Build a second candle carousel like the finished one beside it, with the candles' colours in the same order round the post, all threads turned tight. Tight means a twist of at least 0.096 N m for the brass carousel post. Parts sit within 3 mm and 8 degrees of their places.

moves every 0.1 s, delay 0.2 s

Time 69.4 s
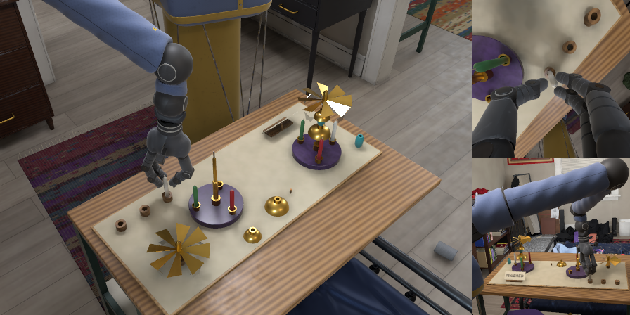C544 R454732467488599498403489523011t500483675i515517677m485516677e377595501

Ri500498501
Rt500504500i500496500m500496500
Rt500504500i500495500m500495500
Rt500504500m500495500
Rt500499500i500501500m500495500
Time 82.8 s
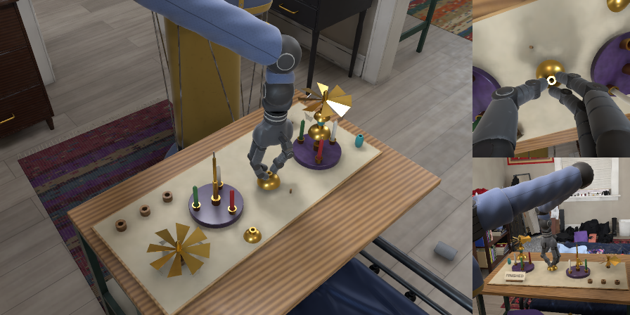C544 R524735482496600496407495463006t500483675i515516678m485506676e432598491

R486455487501512500500t500506498m500499500
R484457486501513501500m500499500
R482458485500514501500i500491497
R480459484500514501500m500499500
R478461484501514500500e484472510
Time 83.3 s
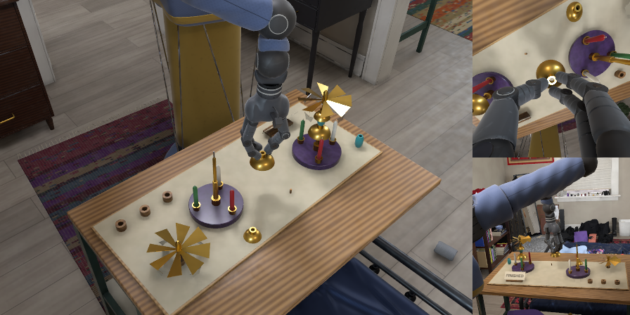C544 R517710477496600497402495481005t500484676i515516678m485506676e422584494

R475463483501514500500e487461515
R472465481500513501500e486464515
R468470481500512501500e481477512
R464477479500512501500e476485510
R465490480500509501500e478493507
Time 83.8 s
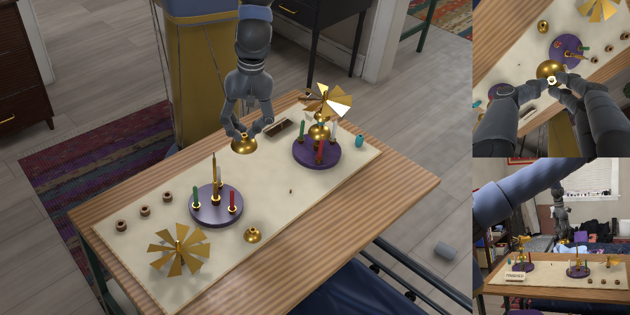C544 R505688469495600498400495507005t500483676i515516678m485505676e410569500

R470501484500506501500e483498504
R481510490500504500500e491501501
R491513494500502500500
R497510498500501501500
R499505499
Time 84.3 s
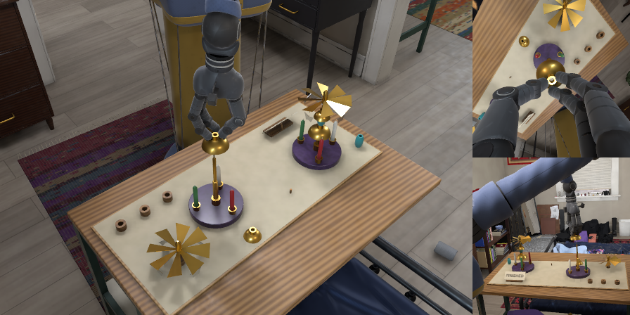C544 R489683460494600499403495522005t500483676i515516678m485505676e398567503

R500502499
hold
hold
hold
R500506498499500499500
R500510498498500499500
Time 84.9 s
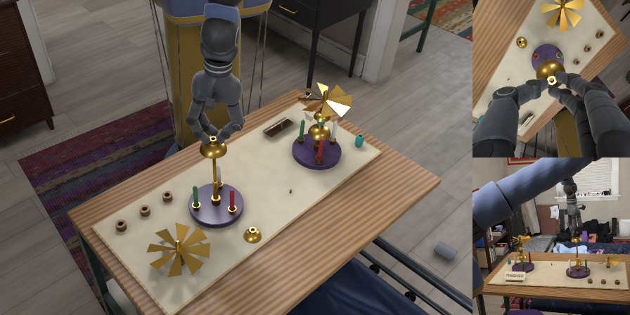C544 R488685460493600499403494523005t500483676i515516678m485505676e399568503

R499516499
R499521499
R499528499
R500531499
R499534499
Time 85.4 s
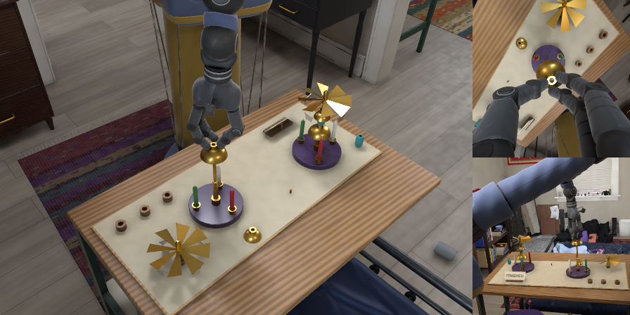C544 R488691460494600497403495523005t500483676i515516678m485505676e398572501

R499534499
R499534499e505513495
R500532499e505511496
R500527499e502509497
R499523499e502508497
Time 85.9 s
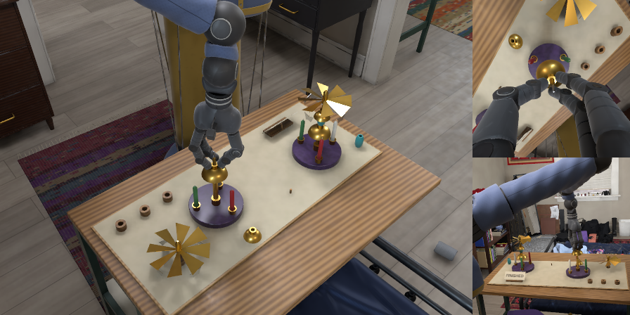C544 R488708460494600498403495523005t500483676i515516678m485505676e400581498

R499517499
R499512499
R500507498
hold
R499502499
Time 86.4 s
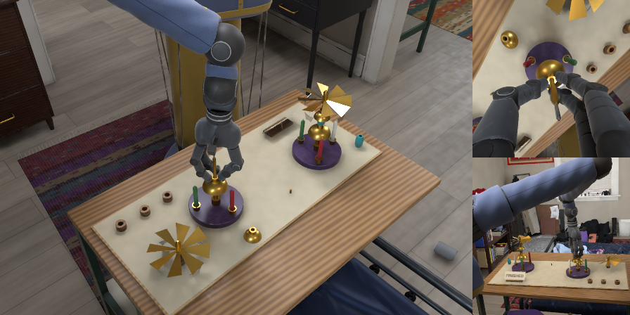C544 R488718460494600497403495523005t500483676i515516678m485505676e401587496

R499502499
Rt500504499i500493498
Rt500501499i500498499
R499503499t500499500i500501500m500501500
Rt500498500i500502500m500503500
Rt500497500i500504500m500504500
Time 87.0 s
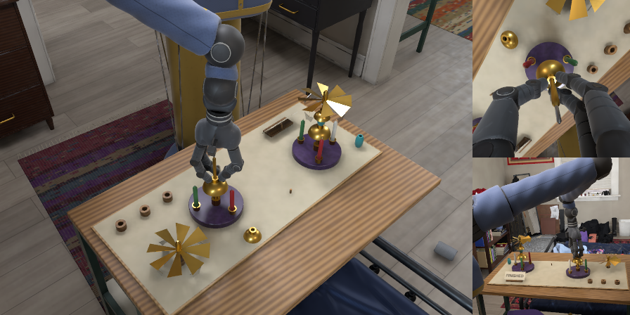C544 R488719460494600497403495523006t500483676i515517679m485505676e401587496

Rt500496500i500505500m500505500
Rt500493500i500505500m500513501
Rt500496501i500502500m500512502
Rt500500501i500499500
R500495499t500494500i500507499m500512501
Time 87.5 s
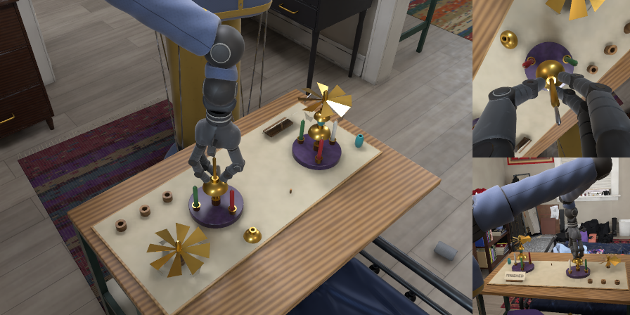C544 R488719460494600497403495523019t500476676i515522679m485514676e401587496

R500484499t500491500i500510500m500512501
R500470498i500509500
R500457498i500505500m500506500
R499453499e496468511
R499456499e498469511
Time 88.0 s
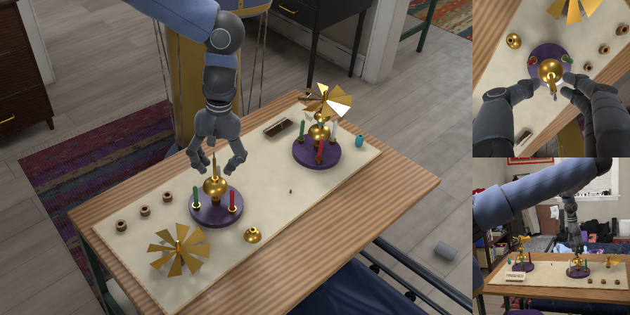C544 R488709460494600497403495523040t500468677i515530678m485530678e400583497

R504464498501499500500e504474509
R512473498501497500500
R526482500501494500500
R540489502500491500500
R549496503500489500500
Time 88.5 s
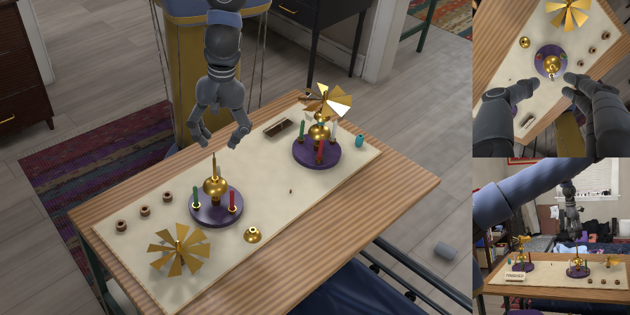C544 R492688460495600497402496520042t500467677i515532678m485532678e399570502

R551501505501488500500
R550505506501487500500e548494499
R549507507500485499500e547494501
R549508508500484499500
R548509509501484499500
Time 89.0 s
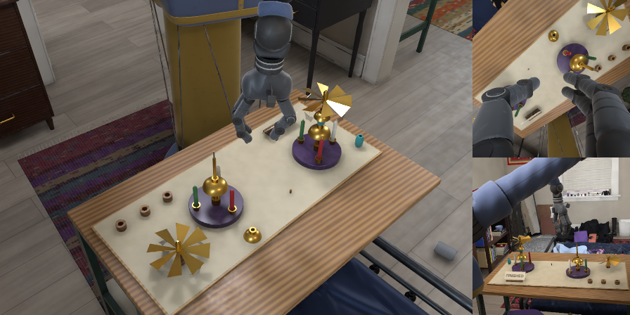C544 R519686463495600497400495497042t500467677i515532678m485532678e422568500

R547511510501484499500
R547513511500483499500
R547513512500483499500
R546514514500482499500
R545515515501482500500e547502510
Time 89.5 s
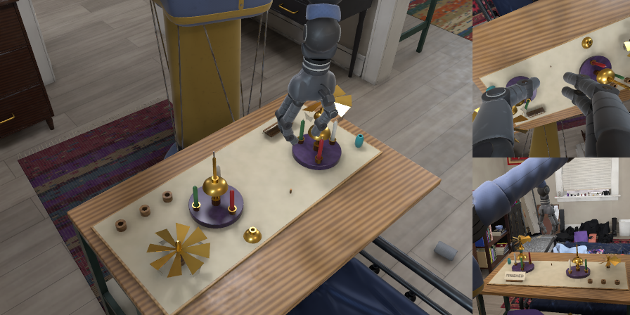C544 R545691470497600497406496466042t500467677i515532678m485532678e446570500

R543516516501483500500e547502512
R543517518500483499500
R542518520500483499500
R540519523501483499500
R538521525501484500500
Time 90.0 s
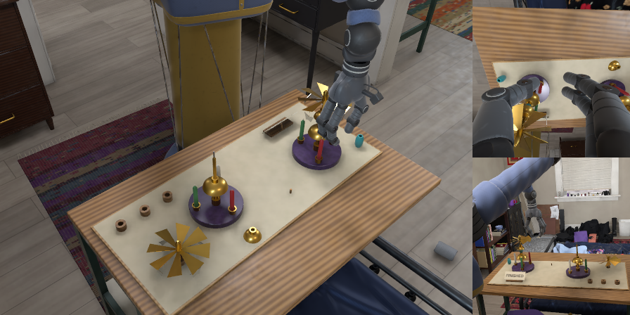C544 R570699479498600497422496437042t500467677i515532678m485532678e470573505

R536521527500484500500
R533522530500485499500
R529525533500486499500
R525527536501487499500
R519528539501488500500
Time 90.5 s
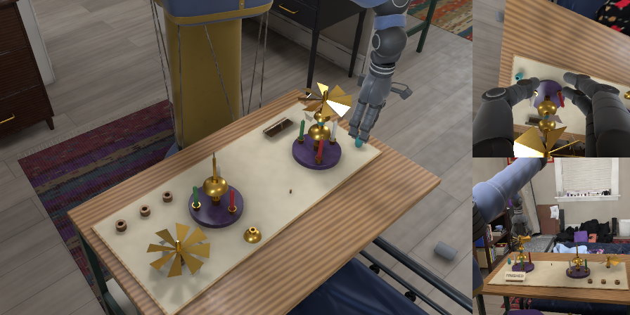C544 R591710495498600497444497417042t500467677i515532678m485532678e490579512

R512528540500489500500
R504529538500492500500
R498527531500495499500
R496524520
R497520509
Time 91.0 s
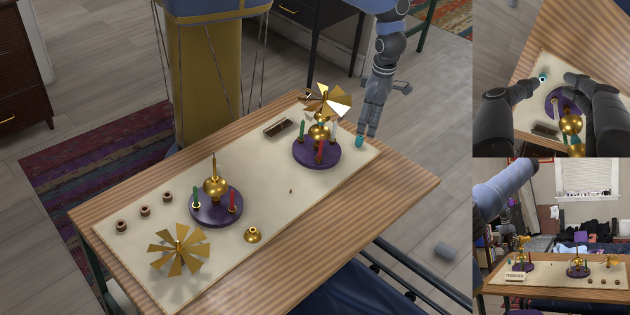C544 R598724516498600497462496408042t500467677i515532678m485532678e502585516

R499514502501500500500
hold
hold
hold
R499501499
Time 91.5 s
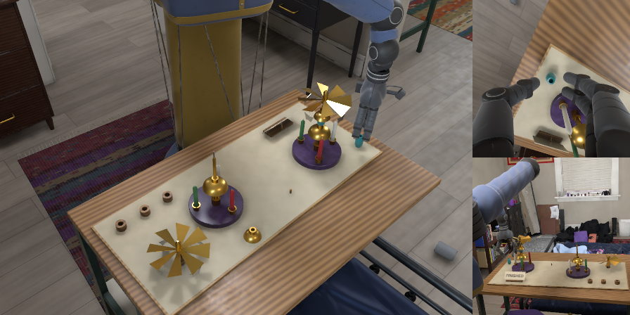C544 R598731520499600497463497407043t500467677i515532678m485532678e503590516

hold
hold
R499501499
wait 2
R499502499
R498508500
R497515500t500505500i500496500m500496500
R498520500i500495500m500495500e507518500
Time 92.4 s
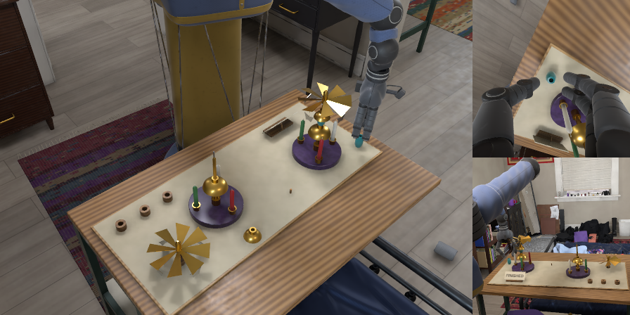C544 R597731521499600497463497407043t500467677i515532678m485532678e503590515

R500522499t500501500i500499500m500499500e504526497
R500519499t500505498i500496499m500497499e505521499
R499514499t500501500i500498500m500498500
Rt500501500
R499503500
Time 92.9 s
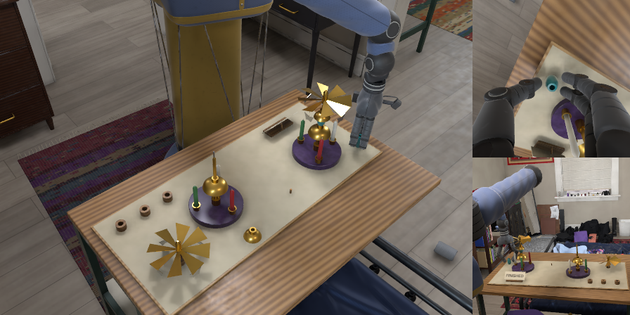C544 R597741521499600498463497407033t500472676i515527678m485528678e503600513

hold
Rt500505500i500495500m500495500
hold
Rt500505500i500495500m500495500
Rt500505500i500495500m500495500
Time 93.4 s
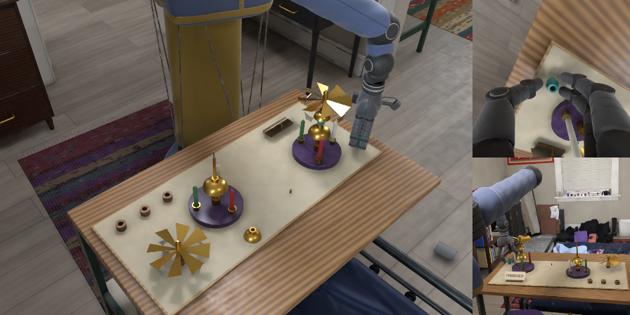C544 R597741521499600497463497407028t500475677i515524678m485524678e503601513

Rt500505500i500495500m500495500
Rt500505500i500495500m500495500
Rt500500499i500495500m500499500
Rt500503499i500498499m500498499
Rt500509496i500494497m500494497
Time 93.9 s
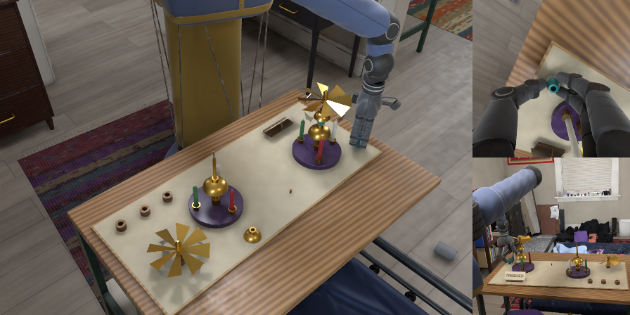C544 R597741521499600497463497407016t500480677i515518678m485519678e503601513

Rt500515494i500491496m500490496
Rt500515494m500490496
Rt500513495i500491497m500489496
hold
Rt500510496i500493497m500491497
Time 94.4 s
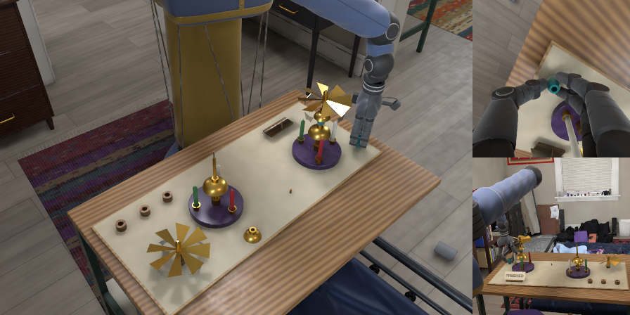C544 R597741521499600497463497407012t500483676i515516677m485518677e503601513

Rt500508497i500495498m500492497
R500496498
R500486498i500494498
R501476492m500492498
R504470481
R504467469500502500500
R499467462500505500500
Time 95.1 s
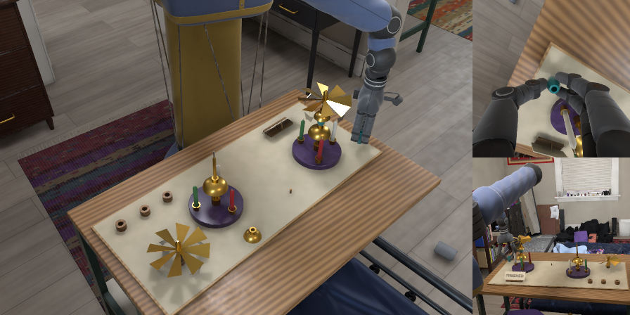C544 R597735520499600497463497407012t500482676i515516677m485518678e502597513

R491470459500508500500
R484472459500510500500
R477474462500512500500
R472476464500514500500
R467479467500515500500
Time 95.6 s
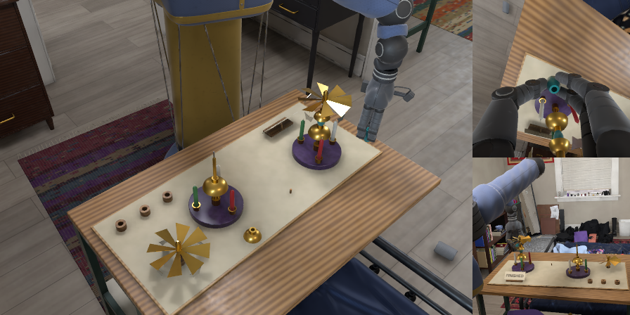C544 R595717501499600497453497412012t500483676i515516677m485518678e495587511

R465481470500515500500
R462482472500516501500
R460484474501516501500
R459485476501517500500m500491497
R458486478500517500500t500508497
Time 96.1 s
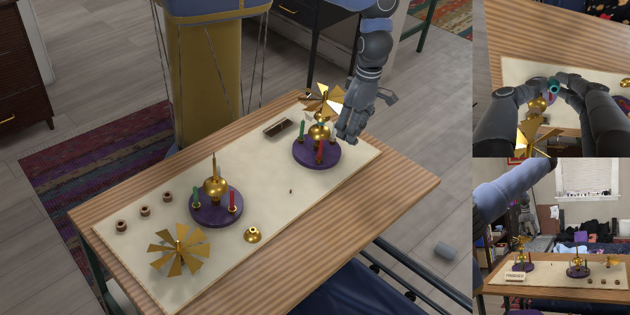C544 R577705484498600498430497429012t500483676i515516677m485518678e477581505

R457486480500517501500
R457487481500518501500
R456489482500518500500
R454490483501518500500
R454490484501517501500e465491499
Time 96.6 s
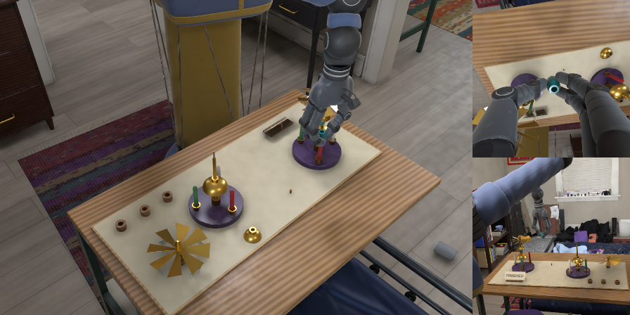C544 R554696473498600498411497455012t500482676i515516677m485518678e454577499

R453490485500517501500e466487501
R453490486500517501500m500491496e467478506
R452492487500516501500e467479507
R451492488500515500500e463487505
R451493488501515500500i500495498m500492497e460493504
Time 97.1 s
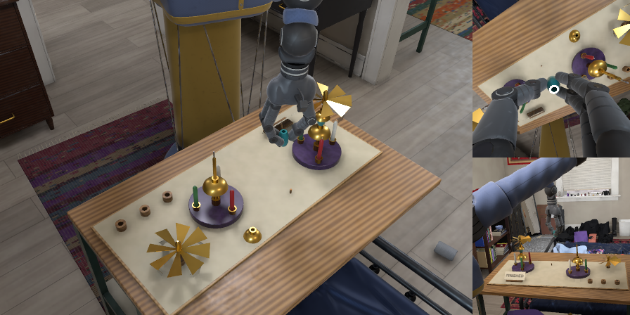C544 R528690465498600499401497487012t500482676i515516677m485518678e431572498

R450495489501514500500
R450497490500512501500
R454499491500510501500
R461501493501508501500i500494498m500491497
R472505495501505500500i500495498m500492497
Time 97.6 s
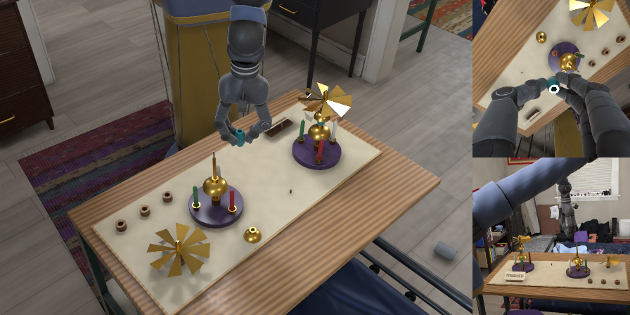C544 R501685459498600500401498514012t500482676i515516677m485518677e407570500

R484508497500503500500
R493509498
hold
hold
hold
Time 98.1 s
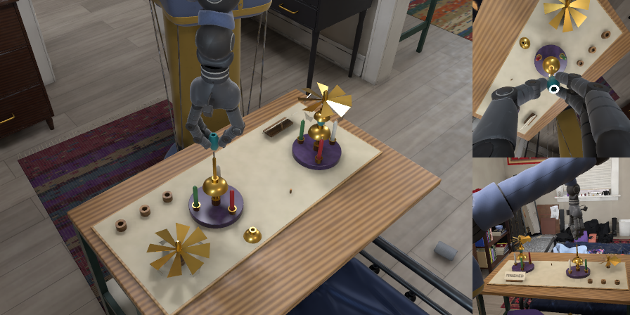C544 R488687458498600501403498523012t500482676i515516677m485518677e396572502

R498506498500500501500e505495501
R499510498501500501500e506497500
R500516498
R499521498
R499526499
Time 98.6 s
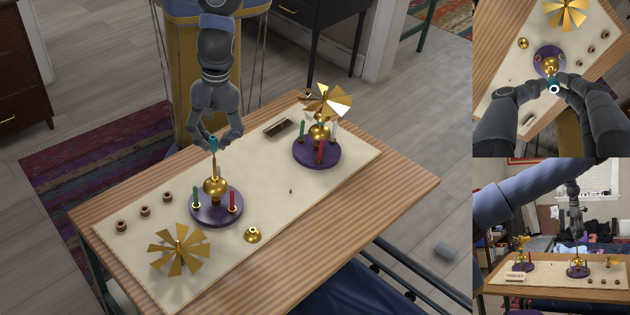C544 R488689458497600501403497523012t500482676i515516677m485518677e397572501

R499529499
R499531499
R500530499
R500526499
R499522499e503505498
